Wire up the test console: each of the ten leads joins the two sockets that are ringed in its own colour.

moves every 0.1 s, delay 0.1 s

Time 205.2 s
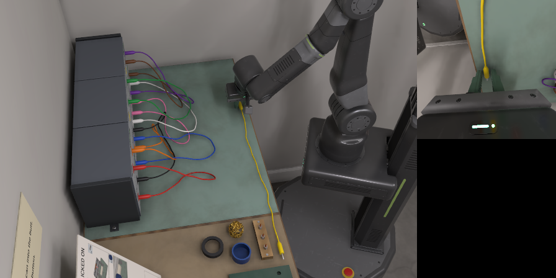C550 R522780523495594534401500485021e585656497

hold
R500500500500500500480
hold
hold
hold
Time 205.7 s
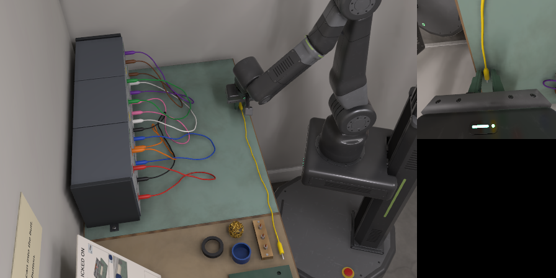C550 R522781523495594534401500485011e585656497

hold
hold
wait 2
R499490509500498500500
R496479519500496500500
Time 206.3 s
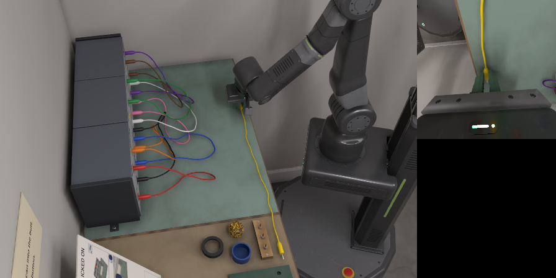C550 R522781523495594534401500485010e585656497

R493469527500493500500
R489463530500489500500
R483458529501483500500
R479456527501478500500
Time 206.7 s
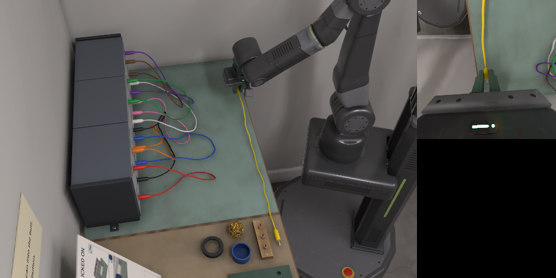C550 R519769533491594532404500474010e593655500

R475457525501475500500
R472459521500473500500
R466465514500472500500
R460472508500472500500
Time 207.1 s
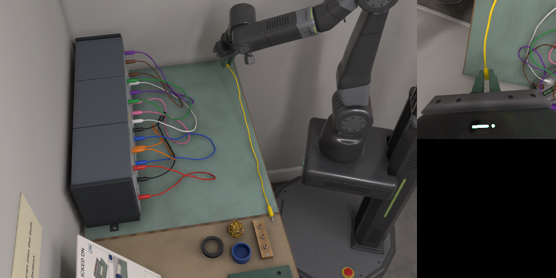C550 R506748544479594526422500437010e597654501

R452481500501472500500
R446489493501472501500
R443496487500473501500
R442500483500474500500
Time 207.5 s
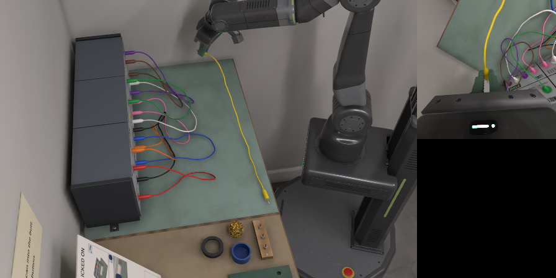C550 R488741544471594517450500413010e587656503

R444503482500476500500
R448505483500479501500
R453506485500481501500
R457506487500482501500
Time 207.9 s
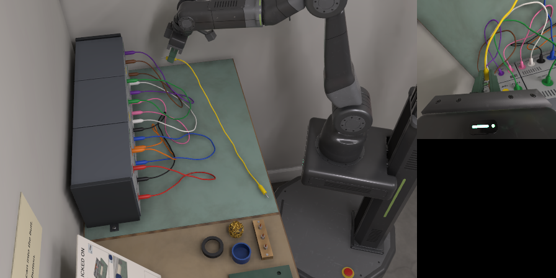C550 R463742537467594506484500401011e567662505

R462508489499483500500
R466509492499486500500
R474508495500489501500
R483505497500492501500
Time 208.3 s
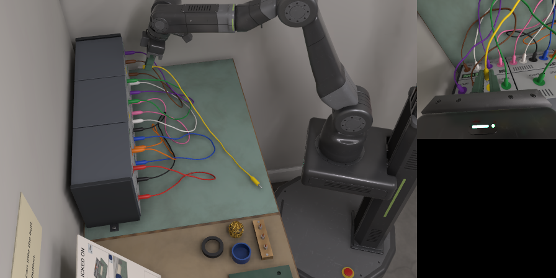C550 R446746532467594497509500400011e552670507

R492501498
hold
hold
hold
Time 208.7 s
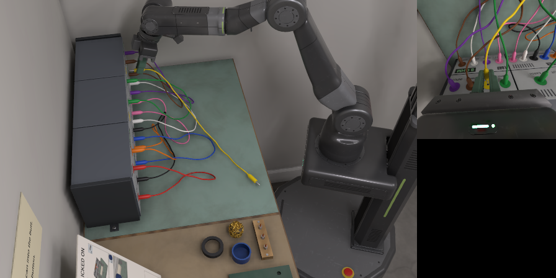C550 R441747531466594494516500401010e547672507

R501500500
hold
R499500500
R497500499
R493500499
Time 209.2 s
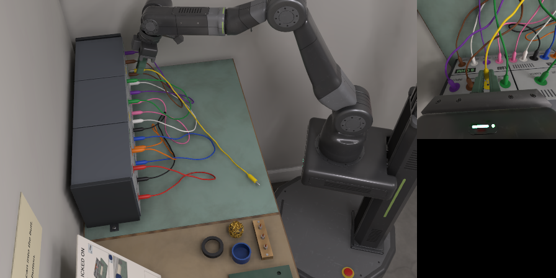C550 R440748531466594494516500401011e546673507

R490499498
R492499498
R495500499
hold
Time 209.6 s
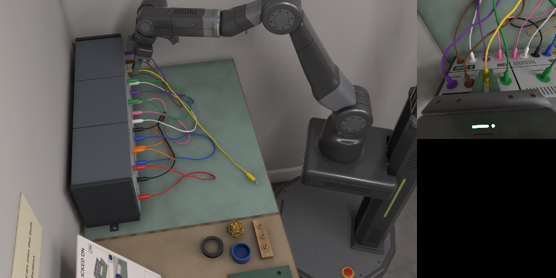C550 R437748530467594494516500401011e544675507

hold
hold
R490501499
R481502497
R483502497
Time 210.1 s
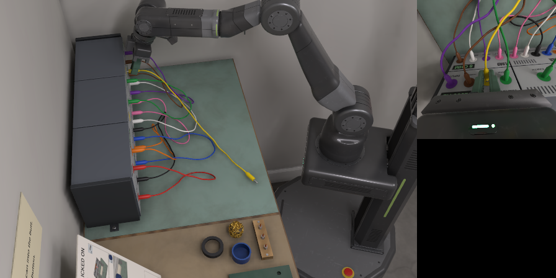C550 R436748530467594494516500401011e542676507

hold
R490502499
hold
R491502499
R495501500
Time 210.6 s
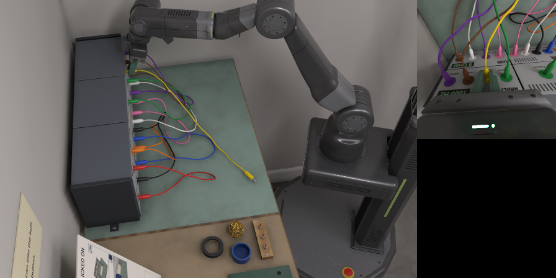C550 R434748530469595494516499401011e539678507

R500500500500500503511
R501500500
hold
hold
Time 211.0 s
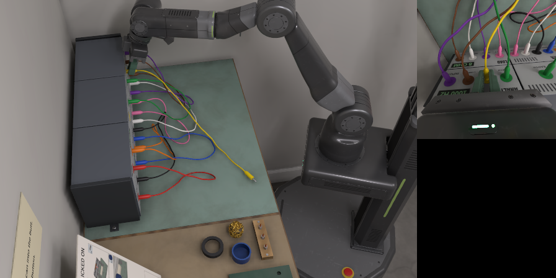C550 R434748530468595495516500401020e541677507

hold
hold
hold
hold
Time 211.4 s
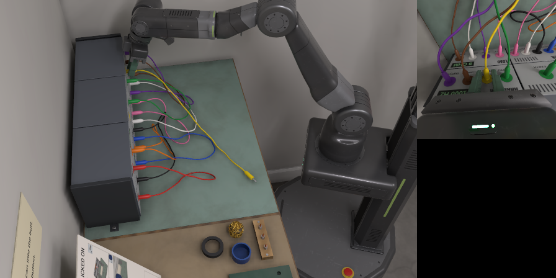C550 R434748530467594494516500401022e541677507

R502498500
hold
hold
hold
R512486501500498500500
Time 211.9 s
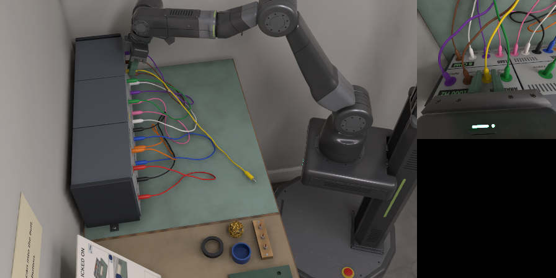C550 R434747530467594494516500401022e542676507

R524474500500494500500
R537474491500486501500
R544484479500479500500
R544496469500475500500
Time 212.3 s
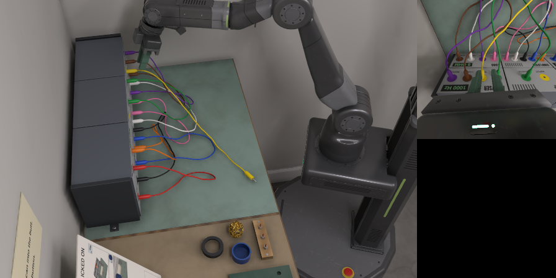C550 R446739527467594490531500405022e551670507

R541507464500473500500
R539513461500472499500
R539514461500472499500
R539514462500473500500
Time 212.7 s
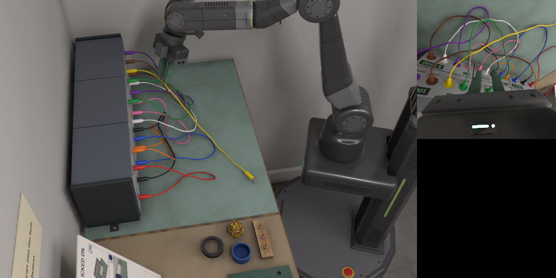C550 R466743509476594477570500428022e567662502

R539514462500473500503
R539514461499472500500
R539515462499472499500
R539514463500473499500
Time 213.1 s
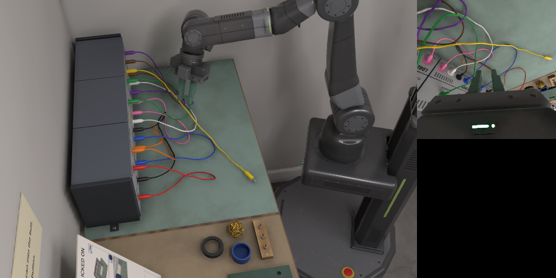C550 R482750493487594468593500463023e575659499

R539515463500473500500
R540515462500473500500
R541516462500473500500
R541517462500473500500
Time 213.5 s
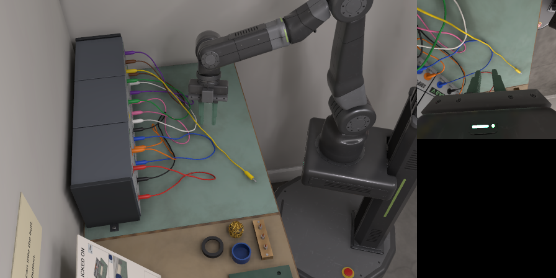C550 R497756478499594466600500498025e580658496

R542519461500473499500
R542522461499475499500
R540524463499478500500
R532520470500483500500
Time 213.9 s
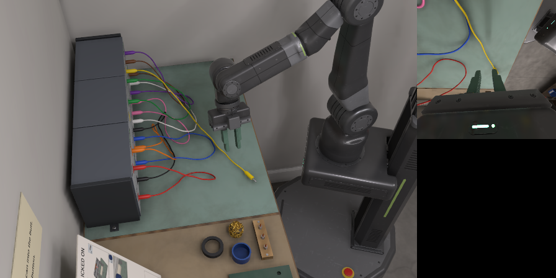C550 R516765462512594468593500536025e584657492

R523514478500489500500
R512507489499495499500
R504502498
R500500501500500500500
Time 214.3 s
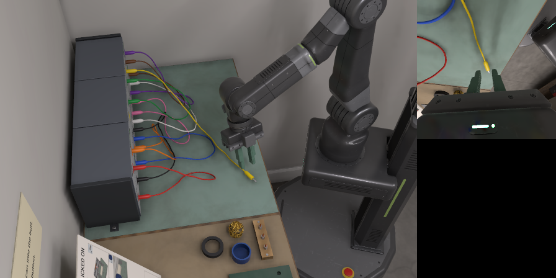C550 R524771453517594470587500549025e585657489

hold
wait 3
R500500501
R499500501
hold
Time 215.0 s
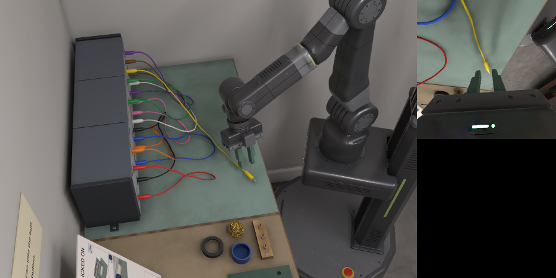C550 R524771454517594470587500549025e584657489

hold
hold
R503509498500501500500
R505518495500503500500
R505520494500503500500
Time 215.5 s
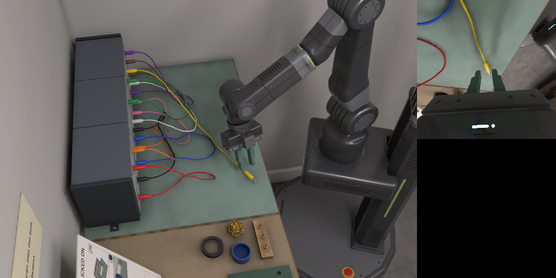C550 R524774453517594470588500548025e583657488

R504517495500502500500
R503512498
R501507500
hold
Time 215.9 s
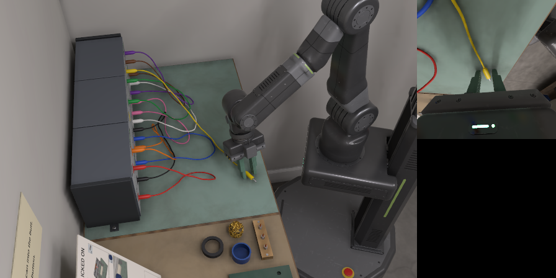C550 R525780451516594470589499546025e580658485

hold
R501500500500500500476
hold
hold
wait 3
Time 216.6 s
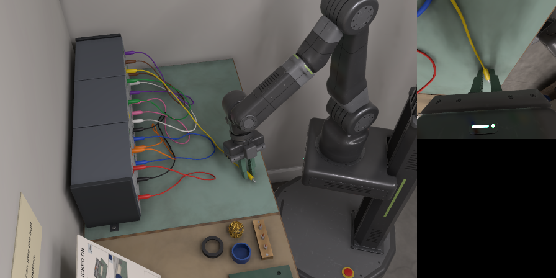C550 R525781451516594470589499546011e579659485

hold
hold
hold
hold
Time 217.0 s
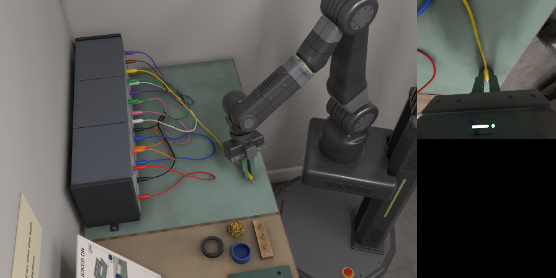C550 R525781451516594470589499546010e579659485

hold
R499486504499503500500
R496472507499507500500
R491461511500511501500
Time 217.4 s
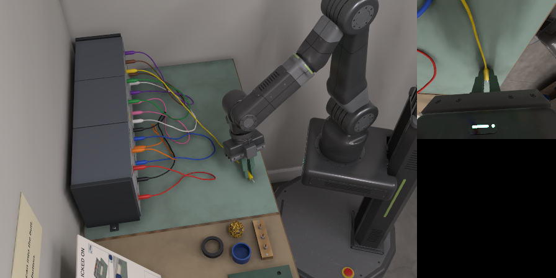C550 R525779451516594469590499544010e581658486

R485457513500516500500
R476462516500522500500
R467471518500526500500
R462479519500527500500
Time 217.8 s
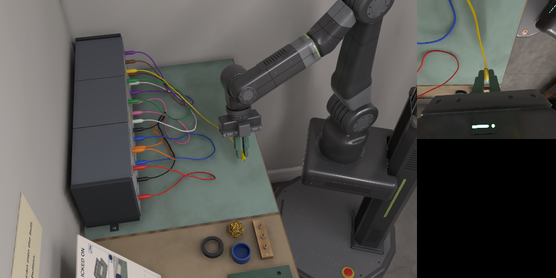C550 R518762457507594466598500521010e590656493

R461484519500528500500
R461487518501528500500
R461488518501528500500
R461488518500528501500
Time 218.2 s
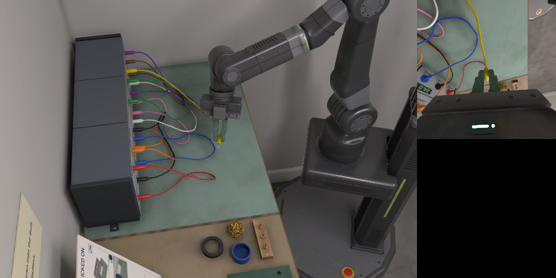C550 R499753466492594467597499475011e586656494

R462488520500528501500
R462488520500528500500
R462488519500529500500
R462489519500529501500
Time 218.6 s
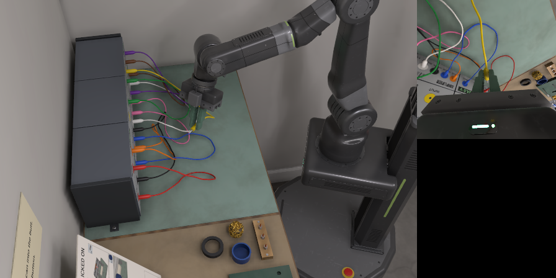C550 R482748474479594473577499437011e579658493

R461489519501528501500
R460491517501528500500
R459495513500527500500
R461501508500524501500
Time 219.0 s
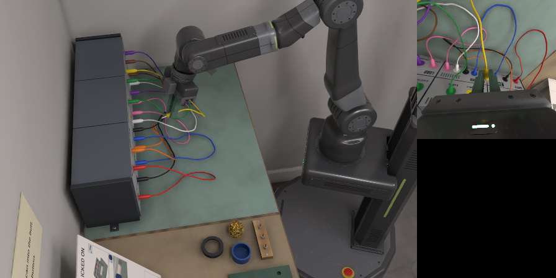C550 R467745481471594484549500413010e572660492

R465506503500520501500
R473507499500515501500
R482506498500510501500
R492502499
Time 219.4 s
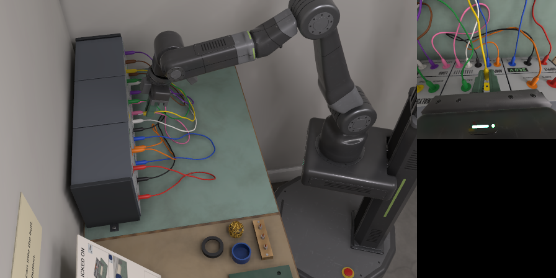C550 R451747482467594493520500402010e560666489

hold
R501499501500500500500
hold
hold
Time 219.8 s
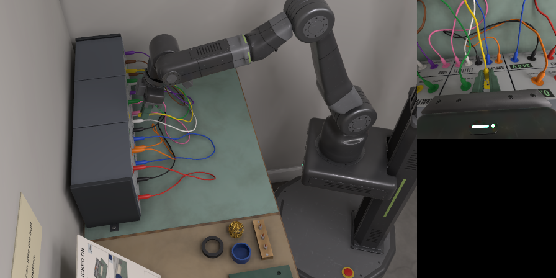C550 R449747482466594495516500401011e558667489

R498499500
R495500500
R492500499
R490499499
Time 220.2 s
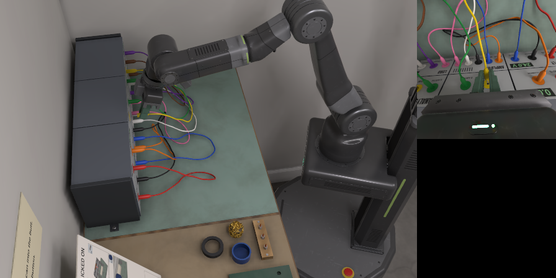C550 R447748482467594495516500401011e555668488

R494499499
hold
hold
R490500499
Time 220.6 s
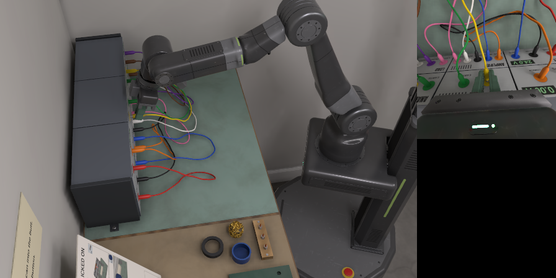C550 R445748481467594495516500401011e554669488

R481501498
R484501498
hold
hold
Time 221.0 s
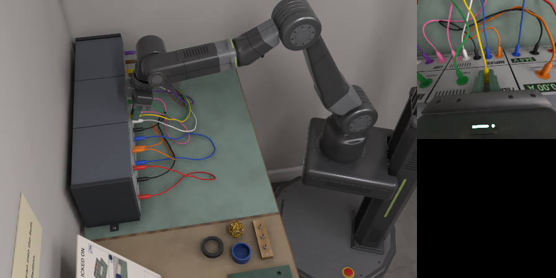C550 R442748481469595495516500401011e550672487

R495501500
R500500501500500503511
R501500501
hold
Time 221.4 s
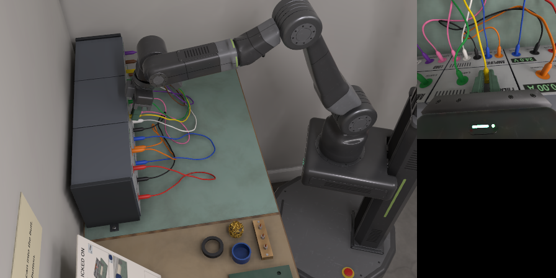C550 R442748481468595495516500401011e550671487

hold
hold
hold
R502498500
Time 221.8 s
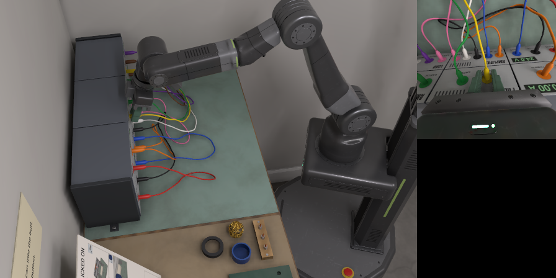C550 R441748481467594495516500401022e551671487

hold
hold
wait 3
R502499501
hold
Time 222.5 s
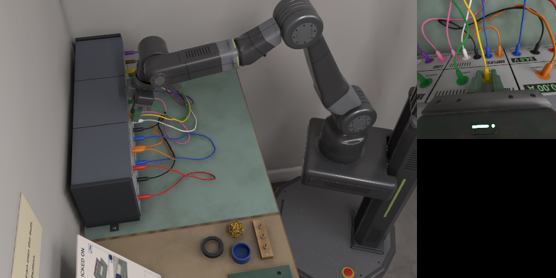C550 R442748481467594495516500401022e551670487

hold
hold
R512487502
R524475504499500501513
R536466507499500504500
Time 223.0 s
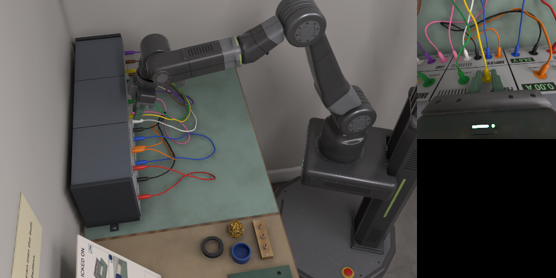C550 R445744481467594495516500401022e553669488

R542466510499500506540
R545466512498500510500
R545469514498500514540
R546471516498500517533
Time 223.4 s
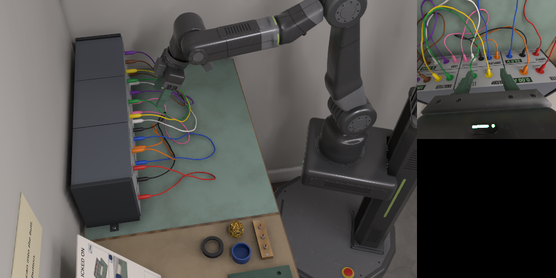C550 R463730486455589492516500401072e576659493

R545472515497500517528
R537477512498500514500
R526484509499500509500
R513492505499500505500
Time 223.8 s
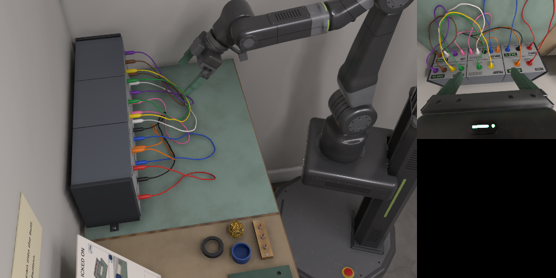C550 R480719492436576490516500401110e605654499

hold
hold
hold
hold
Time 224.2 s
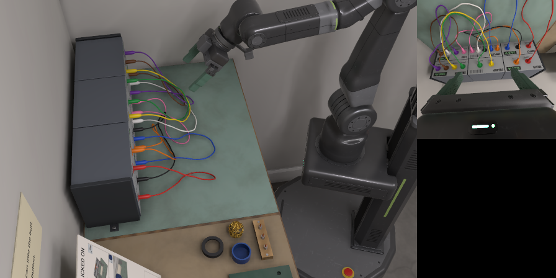C550 R482718493434574489516500401110e611654500

hold
R500500500
R499500499
hold
R500500500
hold
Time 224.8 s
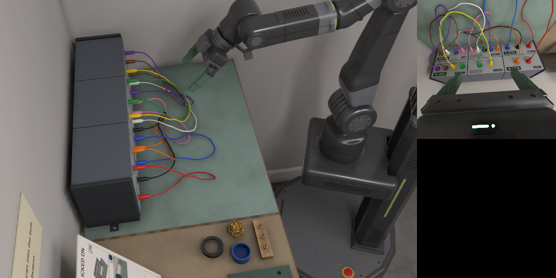C550 R482718492434574489516500401110e610654500

hold
hold
hold
hold
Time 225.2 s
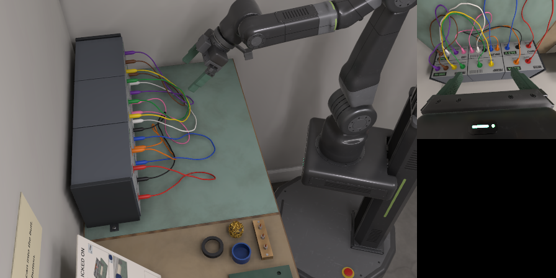C550 R482718492434574489516500401110e610654500

hold
hold
hold
hold
